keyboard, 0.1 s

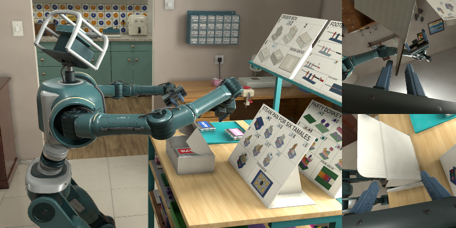R 166 480 1457, -29 73 62, 96 21 20, 84. L 45 484 1679, 20 0 -98, 82 -55 17, 26. Base. Camera 739, 1 31 95, 100 -2 0

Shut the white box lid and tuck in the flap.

R> z13
